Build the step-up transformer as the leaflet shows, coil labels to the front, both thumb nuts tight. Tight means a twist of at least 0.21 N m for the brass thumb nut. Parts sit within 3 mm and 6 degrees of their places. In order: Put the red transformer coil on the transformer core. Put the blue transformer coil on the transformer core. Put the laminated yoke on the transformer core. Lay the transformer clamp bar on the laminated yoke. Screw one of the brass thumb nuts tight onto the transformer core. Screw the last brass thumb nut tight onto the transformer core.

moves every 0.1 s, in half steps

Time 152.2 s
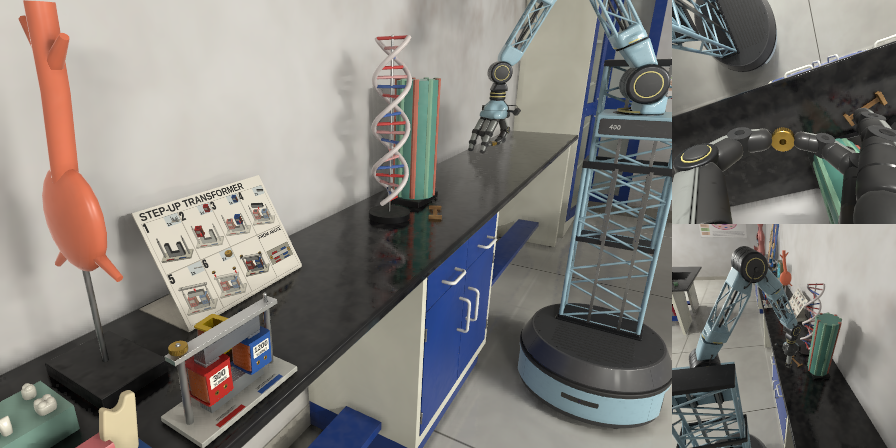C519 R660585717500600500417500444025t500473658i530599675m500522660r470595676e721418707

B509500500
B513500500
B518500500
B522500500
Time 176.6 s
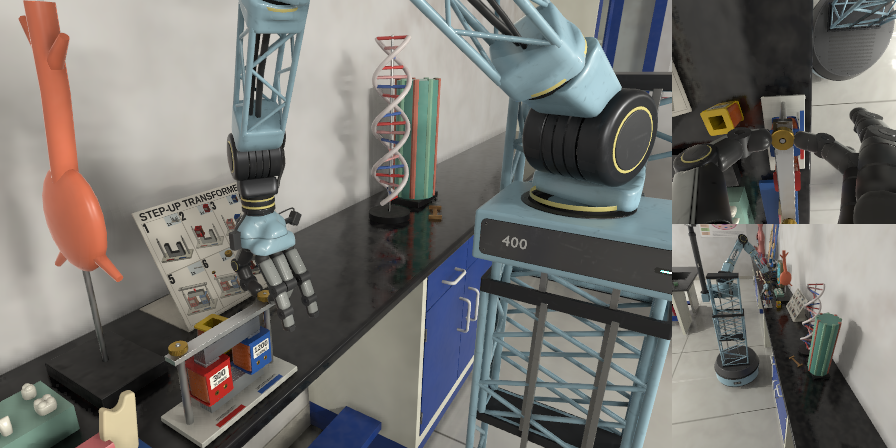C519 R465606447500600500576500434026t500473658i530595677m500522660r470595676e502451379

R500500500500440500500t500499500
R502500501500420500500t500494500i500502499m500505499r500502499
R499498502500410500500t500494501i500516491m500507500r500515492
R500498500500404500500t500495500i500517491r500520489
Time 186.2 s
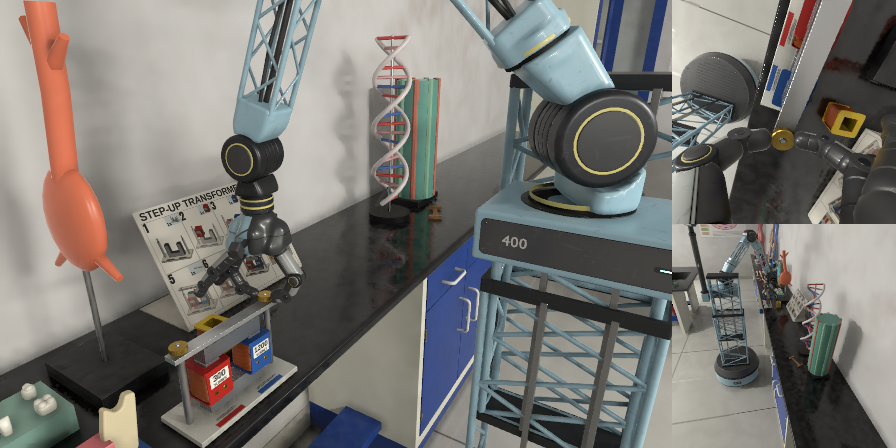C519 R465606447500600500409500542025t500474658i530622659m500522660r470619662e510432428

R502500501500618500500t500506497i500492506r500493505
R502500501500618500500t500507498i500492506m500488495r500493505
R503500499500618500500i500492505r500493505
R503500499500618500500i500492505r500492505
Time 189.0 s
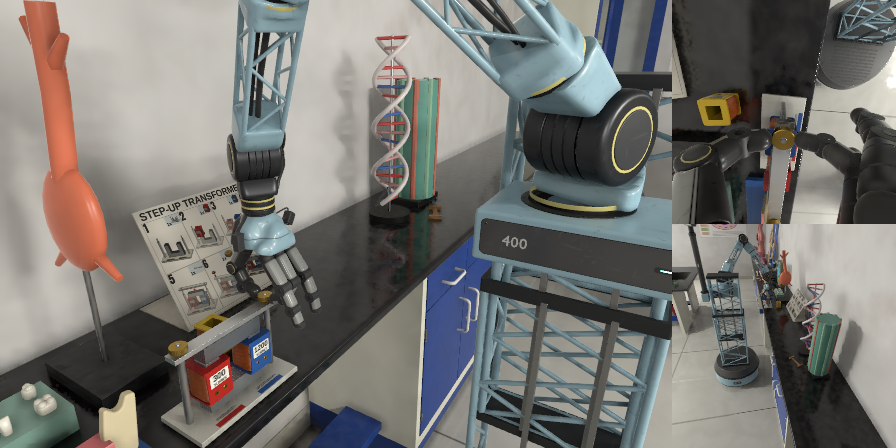C519 R465606447500600500587500451027t500473658i530595676m500523660r470601674e502450381

R502500501500410500500t500494501i500513493m500507500r500511493
R500500500500406500500t500494501i500520489m500505500r500517489
R500500500500404500500t500498500i500520488r500518488
R500498500500400500500t500501500i500516489
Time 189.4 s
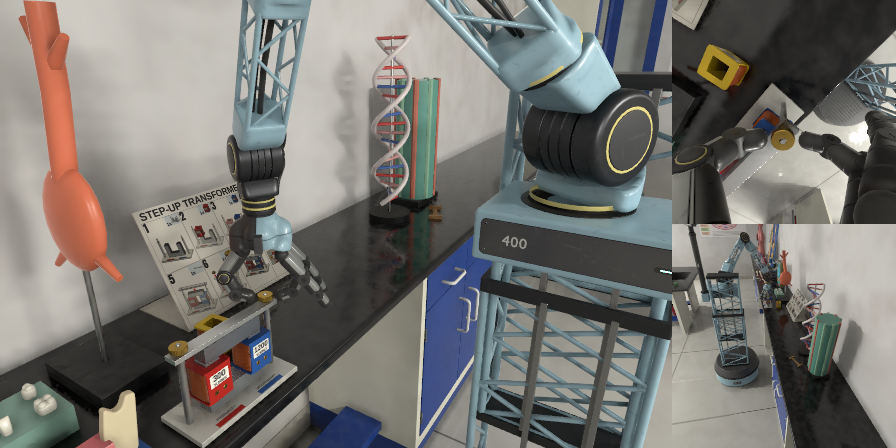C519 R465606448500600500599500515038t500467658i530613666m500528660r470616665e504444390

R500498500500398500500i500511492r500507494
R499500502500398500500i500507494r500505495
R500500500500396500500t500501500i500503497r500504496
R500498500500392500500i500502498
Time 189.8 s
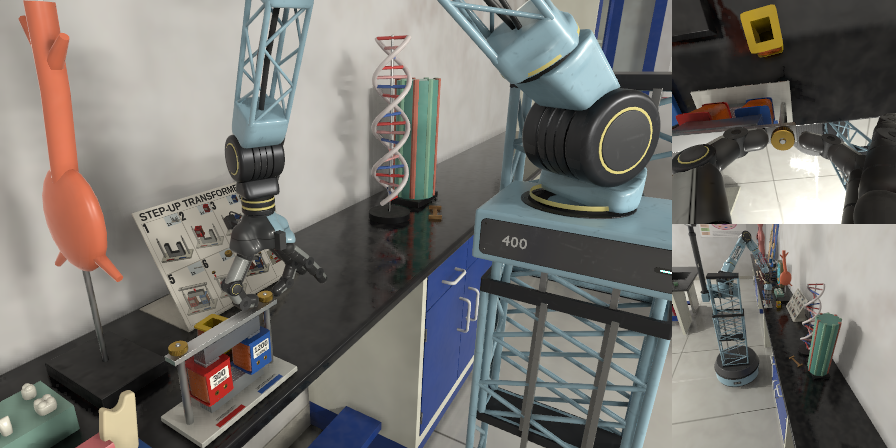C519 R465607448500600500563500577036t500469658i530621660m500528660r470623658e505439401

R500498500500390500500i500505496
R500498500500388500500
R498500499500388500500i500503497
R498500499500388500500
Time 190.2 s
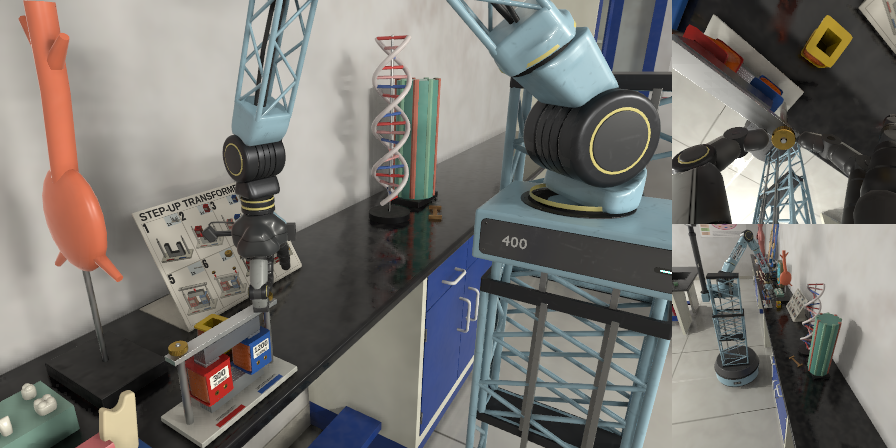C519 R465606448500600500489500599036t500469658i530625657m500529660r470624657e507435413

R500500500500388500500
R500500500498386499500
R500498500498386499500
R500498500500388500500
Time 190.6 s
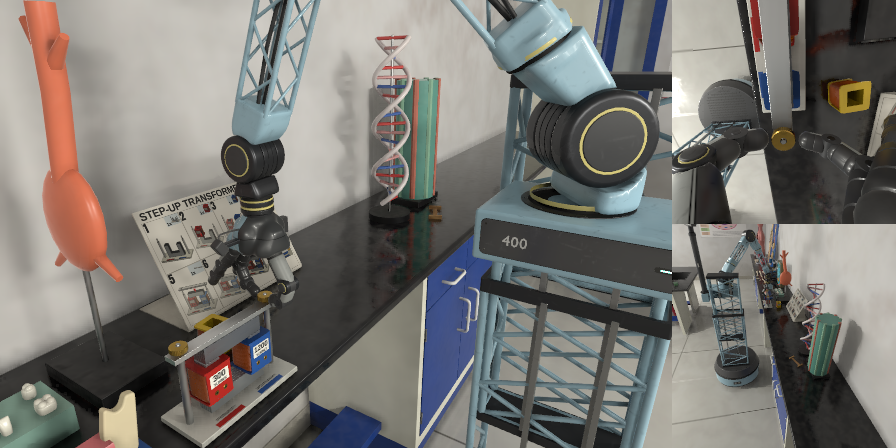C519 R465606447500600500420500560036t500469658i530625657m500529660r470624657e509433424

R501500498500388500500
R501500498500396500500
R498500499500432500500
hold
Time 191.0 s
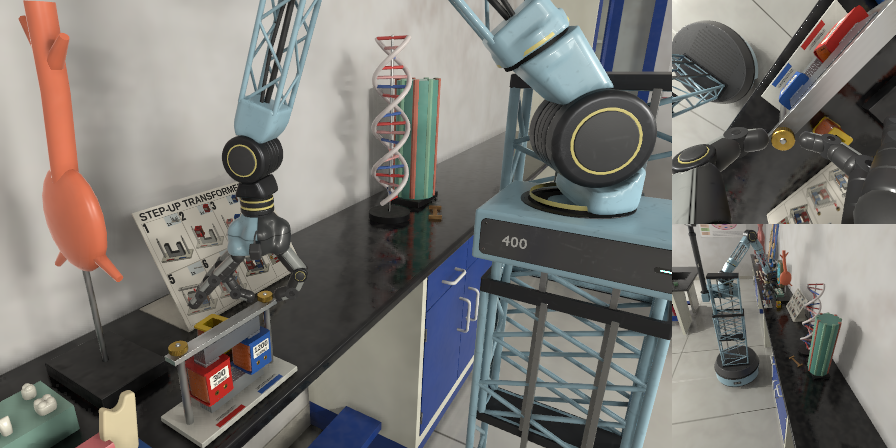C519 R465606447500600501400500495036t500469658i530625657m500529660r470624657e511432433

hold
hold
R502500501t500502500m500498500
Rt500505500m500495500
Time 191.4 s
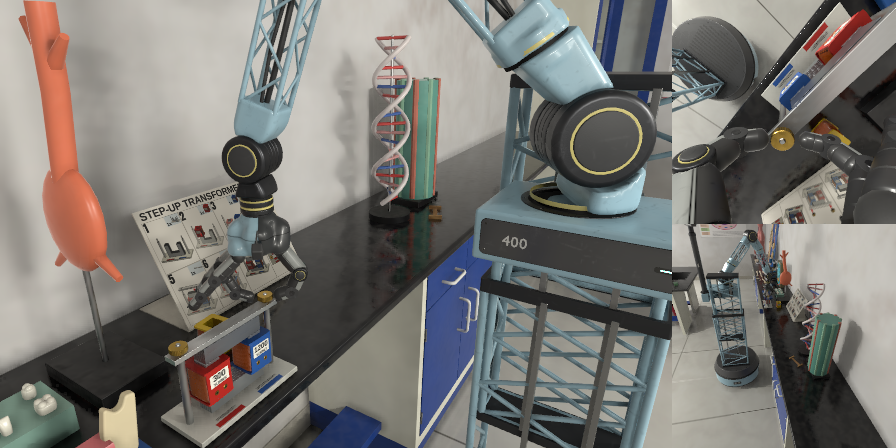C519 R465606447500600500400500494036t500469658i530625657m500528660r470624657e511432433

R503500499m500495500
R503498499500504500500t500504500m500495500
R502498501500520500500t500503500m500495500
R500500500500542500500t500503500m500495500
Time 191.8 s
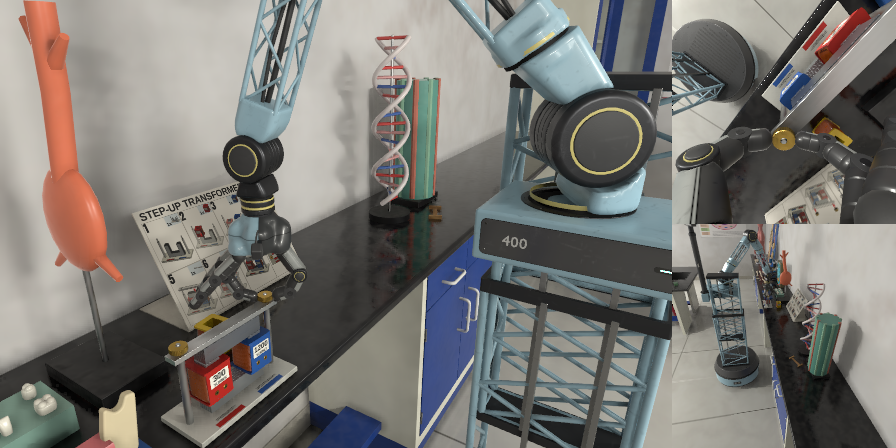C519 R465606447500600500400500499026t500474659i530625657m500523661r470624657e511432432

R500500500500574500500t500499499m500499499
R502500501500602500500t500501498i500497503m500495497r500498502
R502502501500616500500t500504497i500493506m500491495r500494505
R502502501500618500500t500506497i500493506m500488494r500493506
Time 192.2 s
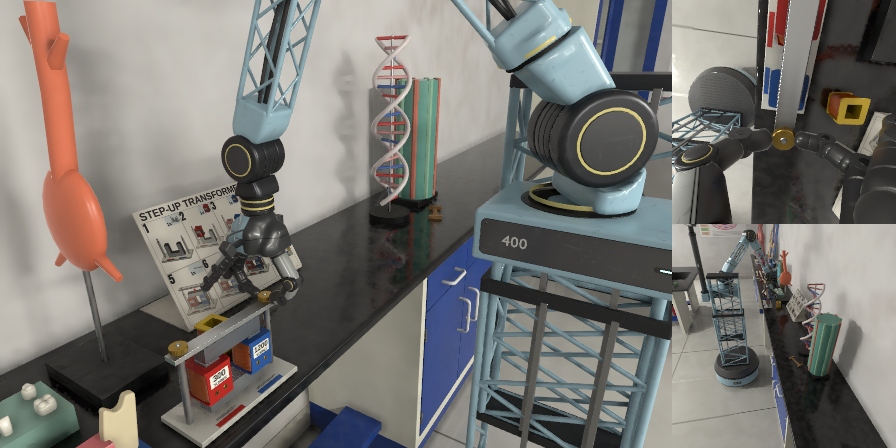C519 R465606447500600500420500560025t500474657i530622659m500522660r470622659e509433424

R503500499500618500500i500492506r500492506
R503498499500618500500t500506497i500492506m500488495r500492506
R503498499500618500500t500506498i500492506r500492506
R503500499500616500500i500492505r500492505
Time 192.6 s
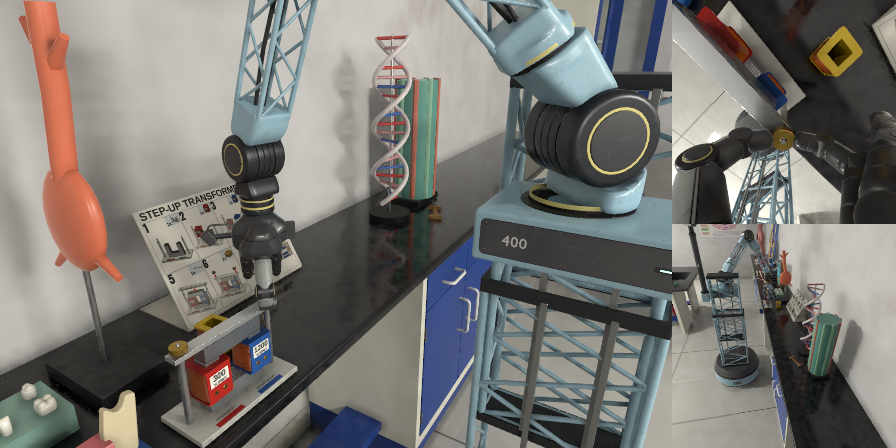C519 R465606448500600500492500600023t500475657i530613667m500521660r470613666e507435412

R503500499500612500500i500492505r500492505
R503500499502610501500i500492505r500492505
R503500499502606501500i500492505r500492505
R503500499500604500500i500493504r500492504
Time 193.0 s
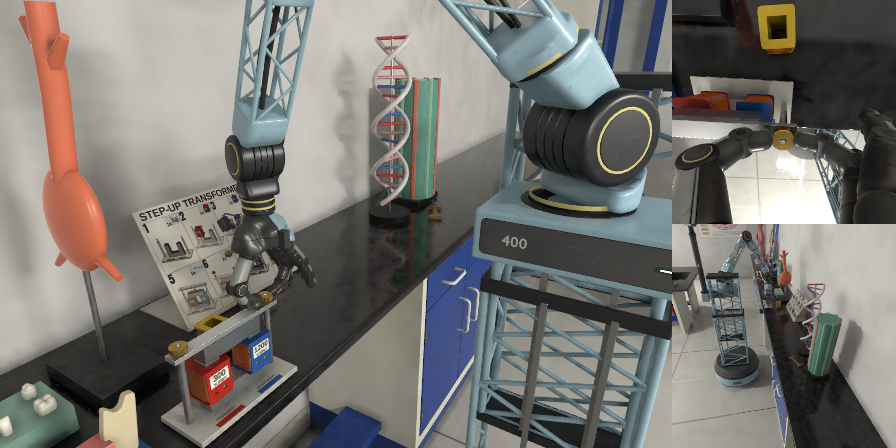C519 R465606448500600500565500576023t500475657i530603673m500521660r470603672e505439401

R503500499500600500500i500496502r500493503
R501500498500598500500i500498501r500495502
R501500498501598498500t500507497i500498501r500497502
R501500498500596500500
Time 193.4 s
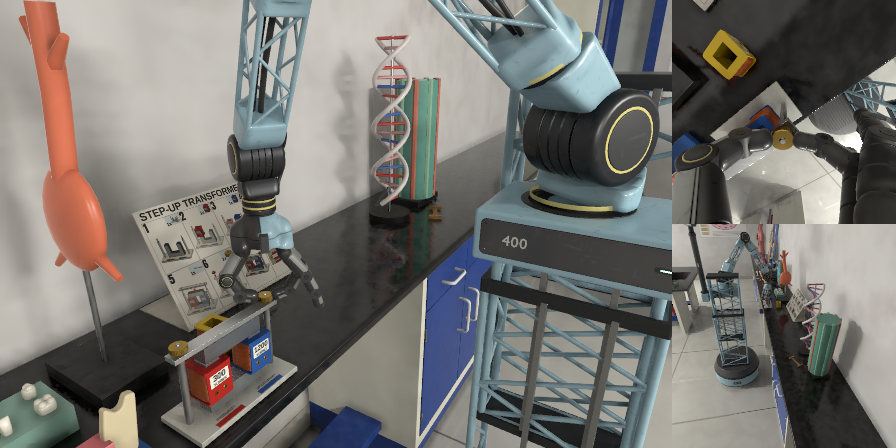C519 R465606448500600500599500515023t500474658i530599675m500520660r470596675e503445390

R501500498500594500500
R501500498500594500500
R501500498501594498500
R501500498501586498500
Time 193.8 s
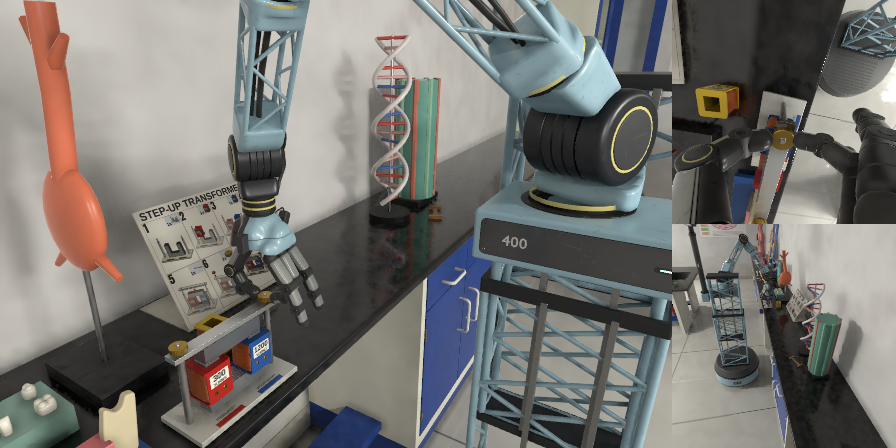C519 R465606447500600500586500450023t500475658i530598675m500520660r470595677e502450380

R500500500500554500500
hold
hold
Rt500506497i500499500m500490495
